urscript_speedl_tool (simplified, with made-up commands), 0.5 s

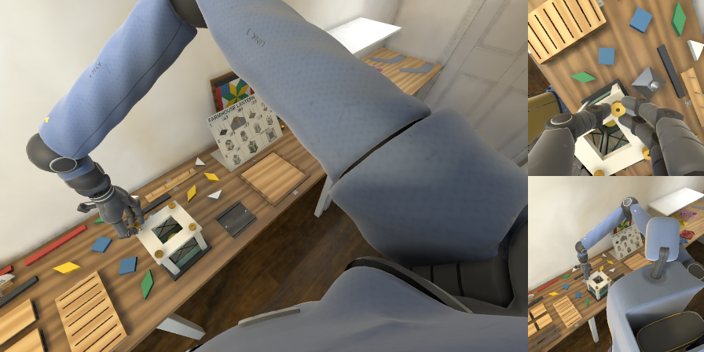R -433 676 344, 1 100 0, -20 0 98, 12, tips 0 -18 176, 15 18 179, -15 15 178. Base. Camera 903, 0 77 64, 100 0 0

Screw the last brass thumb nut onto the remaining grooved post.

speedl(in_tool([0.000, -0.001, 0.004, 0.00, 0.00, -0.01]), a=5)
rq_move(255)
set_thumb([0.000, 0.000, 0.000])
set_index([0.000, 0.000, 0.000])
set_middle([0.000, 0.000, 0.000])
set_base([0.000, 0.000, 0.000])
